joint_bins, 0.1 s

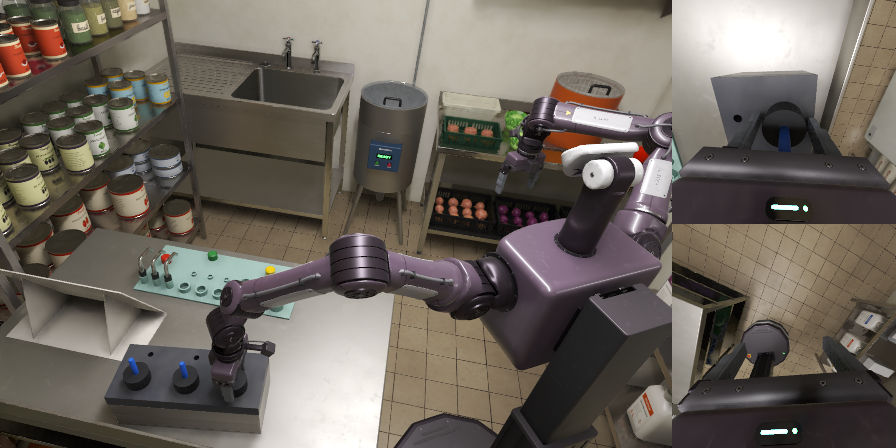R joints -35 144 46 99 -79 40 139, 484 -241 354, 0 0 -100, 0 -100 0, 110. L joints 10 125 -68 88 -35 36 -36, 185 702 157, 0 0 -100, -88 47 0, 68. Torso joints 749. Base. Camera -412 714 1109, 72 -29 -63, -32 -94 6

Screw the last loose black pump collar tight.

128 128 128 128 128 128 128 255 138 125 127 127 118 125 162 159 128 128 128 128
